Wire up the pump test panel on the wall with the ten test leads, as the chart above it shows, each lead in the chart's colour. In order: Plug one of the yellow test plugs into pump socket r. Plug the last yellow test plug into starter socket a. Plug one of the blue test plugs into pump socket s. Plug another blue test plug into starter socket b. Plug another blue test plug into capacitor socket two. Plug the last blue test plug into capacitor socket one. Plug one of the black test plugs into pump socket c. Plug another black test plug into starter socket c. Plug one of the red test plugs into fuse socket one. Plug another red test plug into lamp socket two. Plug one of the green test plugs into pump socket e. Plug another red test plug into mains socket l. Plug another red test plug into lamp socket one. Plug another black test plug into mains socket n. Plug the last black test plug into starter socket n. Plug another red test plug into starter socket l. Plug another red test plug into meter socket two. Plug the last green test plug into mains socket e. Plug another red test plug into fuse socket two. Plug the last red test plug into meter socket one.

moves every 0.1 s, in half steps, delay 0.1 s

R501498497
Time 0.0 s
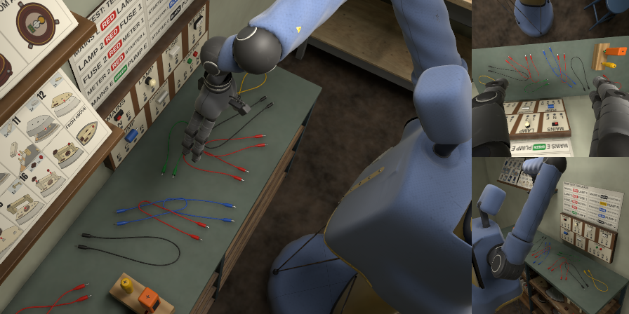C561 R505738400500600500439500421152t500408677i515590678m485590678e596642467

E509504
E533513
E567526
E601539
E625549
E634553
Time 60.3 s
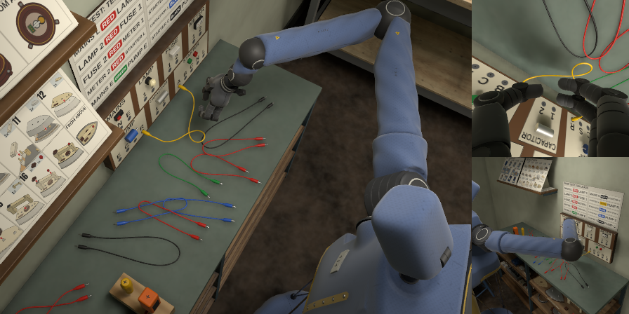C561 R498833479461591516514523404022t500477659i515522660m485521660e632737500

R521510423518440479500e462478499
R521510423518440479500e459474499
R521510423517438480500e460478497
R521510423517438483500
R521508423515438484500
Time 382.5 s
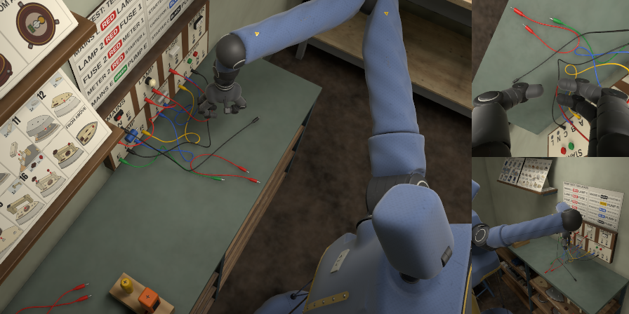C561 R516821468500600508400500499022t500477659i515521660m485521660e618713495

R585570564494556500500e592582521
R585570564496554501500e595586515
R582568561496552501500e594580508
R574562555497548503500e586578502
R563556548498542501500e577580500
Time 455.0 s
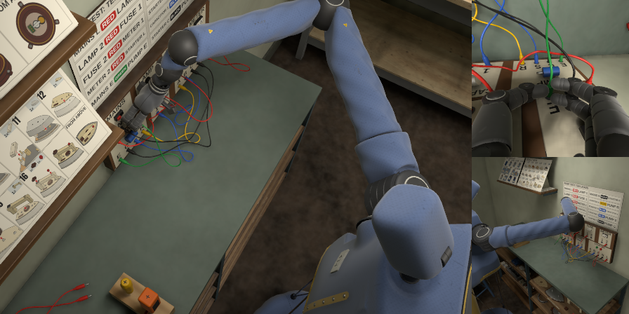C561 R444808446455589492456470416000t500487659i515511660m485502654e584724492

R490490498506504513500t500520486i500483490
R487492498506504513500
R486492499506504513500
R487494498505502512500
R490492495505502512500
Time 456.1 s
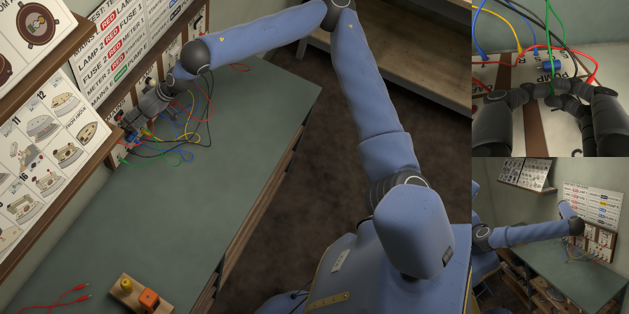C561 R443808447444583499456469416000t500488660i515512660m485500655e588727494

R503496495
Rt500520485i500482490m500494497
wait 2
Rt500513490i500488493m500501500
Rt500499497i500500497m500513503
Rt500490499i500509499m500519504
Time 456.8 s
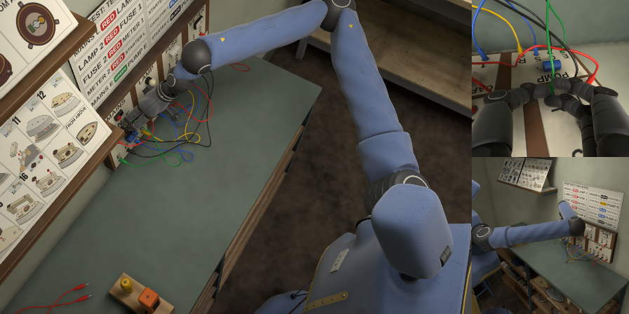C561 R443808447443582499456469416000t500488660i515512661m485501656e589727494

Rt500488499i500510499m500519504
Ri500510501
Rt500496500i500504501
hold
hold
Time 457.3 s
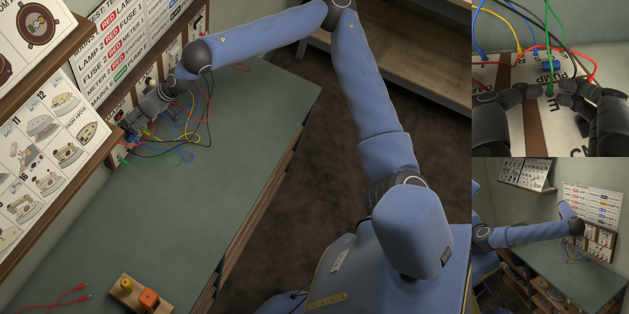C561 R443808446443582499456469416023t500476658i515522660m485521660e589727494

hold
hold
R514482495
R529468493e524488503
R545458487
R554456477502498499500
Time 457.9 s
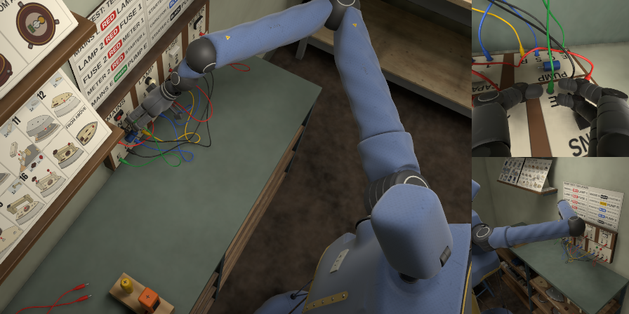C561 R448803446443582499456469416023t500477659i515522660m485522660e594725495

R557464459508488493500
R552474441514474488500
R537488420521458482500e462458480
R521498408529448475500
R508506400534442475500
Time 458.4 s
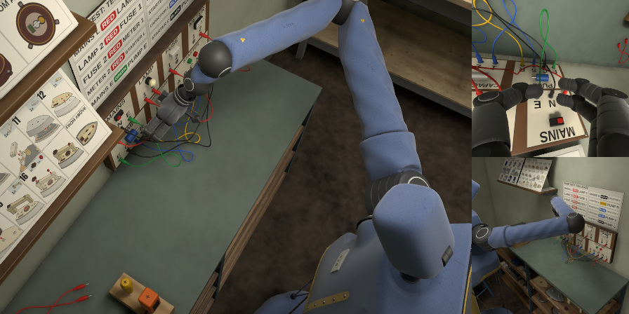C561 R460798430453588497479486403023t500477659i515522660m485522660e589716492

R501514401537440478500
R498524406537438481500e396456447
R496532410535438485500e400460444
R493542419532440488500
R488552425529440491500
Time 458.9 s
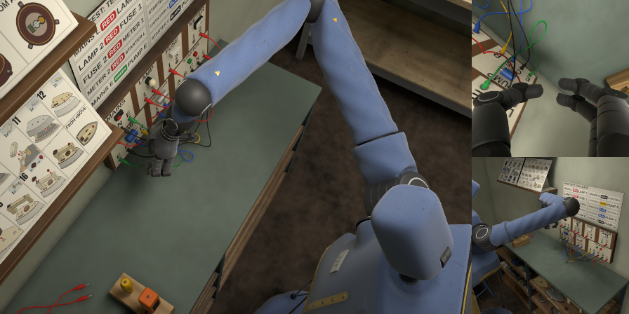C561 R460806407466594505534517408023t500477659i515522660m485522660e562704478

R483564432526438490500
R480574438523438490500e422516459
R477582443521438490500e425524459
R475582447519438491500e430532463
R475582450518436493500e434536464
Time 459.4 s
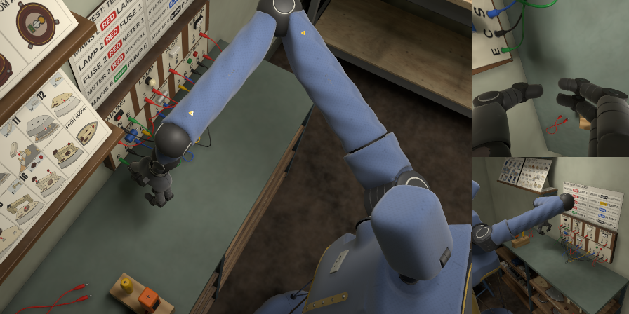C561 R454826391472596507580528446023t500477659i515522660m485522660e541708465

R473574454518436493500
R472564458516436494500
R472556458516436494500
R471544461516436494500
R471536461516436494500e456510459
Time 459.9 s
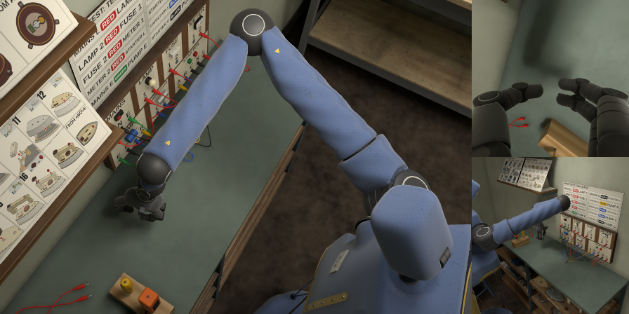C561 R446844381475597506597525505023t500477659i515522660m485522660e525715454

R470528465515438493500e462502459
R474520470513444494500e466502461
R476516473513450497500e471502467
R480512477511456498500e475502471
R483510480510464499500e480504477
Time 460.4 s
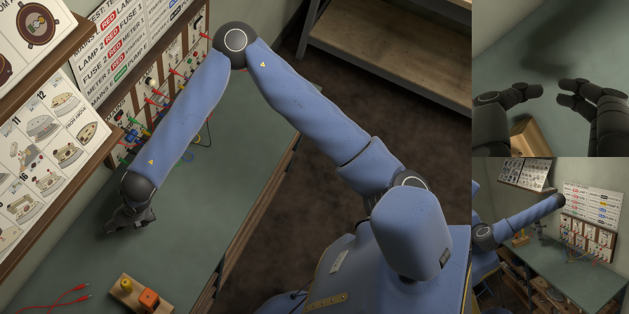C561 R439850373477597506583516554023t500477659i515522660m485522660e516714444

R487508485508470501500e484500479
R491506487507478499500e487504485
R494502490504484499500e491504489
R498500494503492500500
R500498497
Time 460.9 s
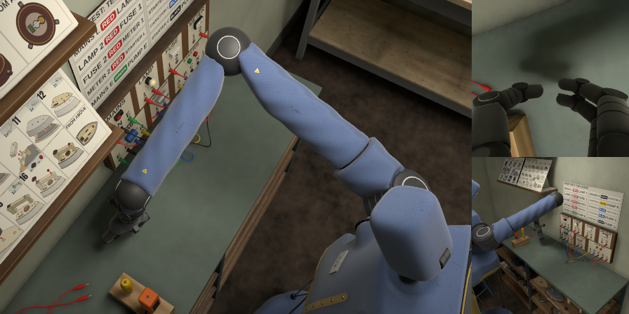C561 R437852371477597507572512569023t500477659i515522660m485522660e513714439

hold
hold
Re501518510
Re503542524
Re505560533
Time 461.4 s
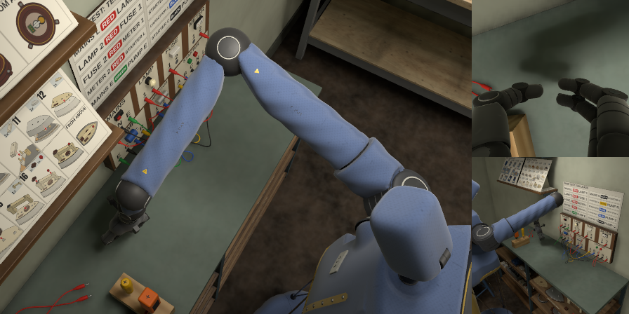C561 R437852371477597507571512569023t500477659i515522660m485522660e513717441

Re505568533
Re504568529
Re504566526
Re503566521
Re503566519
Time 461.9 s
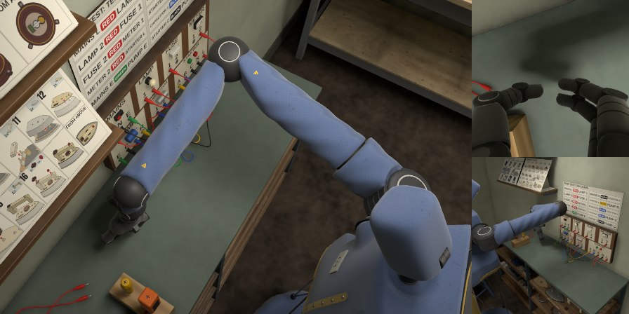C561 R437852371477597507571512569023t500477659i515522660m485522660e515733448

R502498499e504568517
Re505570514
Re505572514
R500498497e502568509
Re501544507
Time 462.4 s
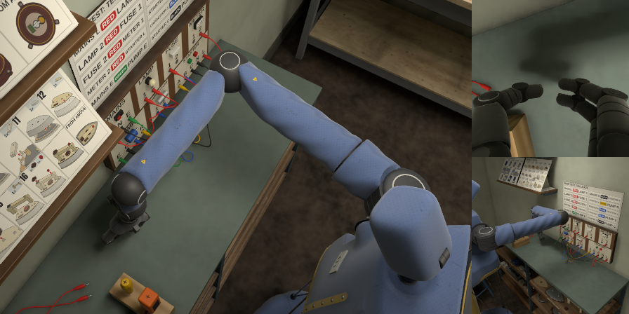C561 R436851371477597507571512569023t500477659i515522660m485522660e516750452

hold
hold
hold
hold
hold
R491500487499490498500
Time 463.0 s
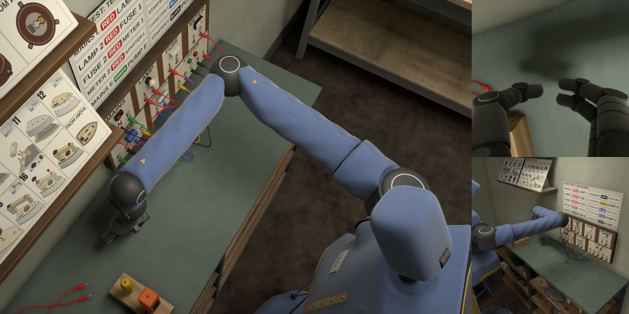C561 R437852371477597507571512569023t500477659i515522660m485522660e516752452

R481502472499476496500e484458479
R473502460499466493500e474430464
R465500451499460493500e469444455
R460504445501452492500
R455508439501446489500
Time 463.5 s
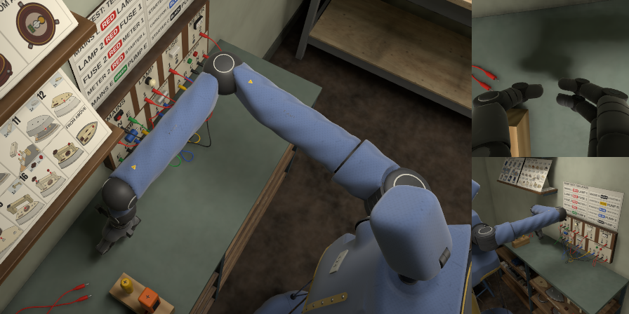C561 R430853362481598501551509585023t500477659i515522660m485522660e508741442

R447504430501440489500
R444506424504436489500
R448506426505438490500
R452506430505442490500
R459504440505450493500
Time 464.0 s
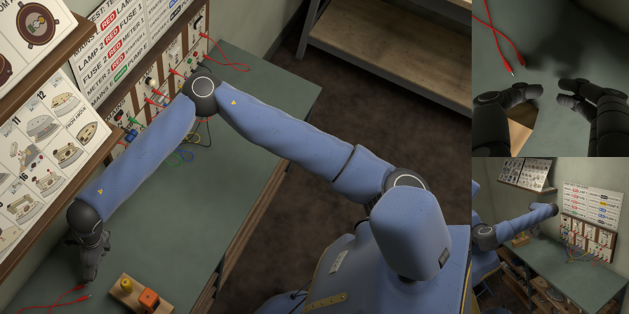C561 R416856344493600496499503600023t500477659i515522660m485522660e495740417

R465504451506458495500
R472504458505466496500e472480416
R478504466505472496500e480470425
R483498475504480499500e486478441
R490500482503488500500
